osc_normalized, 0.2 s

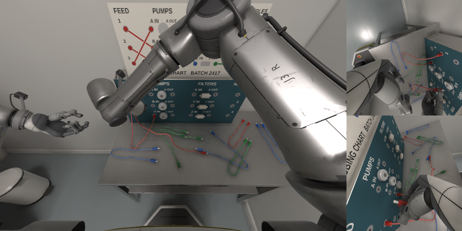R 583 190 307, 75 35 -56, -6 -81 -59, 1, tips 18 39 121, 19 63 123, 7 48 68, -11 47 61. L 446 359 339, 30 -95 0, 0 0 100, 17, tips 16 -28 122, 17 -74 123, 7 -47 80, -11 -44 71. Base. Head 0 46. Camera 135 4 686, 69 0 -72, 0 -100 0

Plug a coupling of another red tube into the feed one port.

[0.136, 0.252, -0.110, 0.112, 0.081, 0.118, 1.00, 0.000, 0.000, 0.000, 0.000, 0.000, 0.000, 0.000, 0.000, 0.000, 0.000, 0.000, 0.000, 0.000, 0.000, 0.000, 0.000, 0.000, 0.000, 0.67, 0.000, 0.000, 0.000, 0.000, 0.000, 0.000, 0.000, 0.000, 0.000, 0.000, 0.000, 0.000, 0.000, 0.000, 0.000, 0.000, 0.000]
